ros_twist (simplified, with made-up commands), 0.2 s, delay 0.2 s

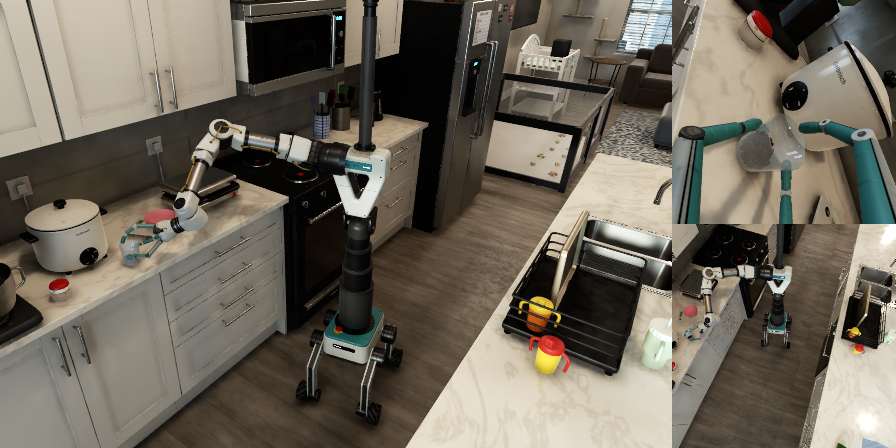R 595 -734 65, 42 -80 -43, -67 -59 45, 61, tips 0 -41 199, 26 15 198, -33 23 199. Base. Camera 1764 555 1051, -82 -31 -48, -37 93 3

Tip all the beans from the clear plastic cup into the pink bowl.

twist: {linear: {x: 0.002, y: -0.001, z: 0.039}, angular: {x: 0.00, y: 0.00, z: 0.00}}
gripper: {position: 0.041}
thumb: {thumb_x: 0.000, thumb_y: 0.000, thumb_z: 0.000}
index: {index_x: 0.000, index_y: 0.000, index_z: 0.000}
middle: {middle_x: 0.003, middle_y: -0.007, middle_z: 0.005}
cmd_vel: {linear: {x: 0.000, y: 0.000}, angular: {z: 0.00}}
